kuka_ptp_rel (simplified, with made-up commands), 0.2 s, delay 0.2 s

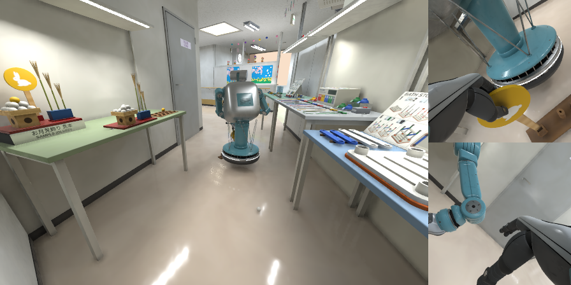R joints 32 36 -28 109 72 -45 -45, 538 -108 520, 18 35 -92, 42 82 39, 96, tips 15 -12 123, 21 105 124, 4 107 125. L joints 57 -1 -74 52 71 -78 -109, 368 -21 327, -6 2 -100, 90 43 -4, 3, tips 14 -38 124, 21 -56 125, 3 -56 125. Torso joints 17. Base. Camera -1721 593 1036, 92 -14 -37, -15 -99 -1

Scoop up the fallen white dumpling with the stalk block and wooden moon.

L: PTP_REL {A1 0.07, A2 0.18, A3 0.08, A4 0.06, A5 0.08, A6 -0.09, A7 -0.14}
L: GRIP(0.0)
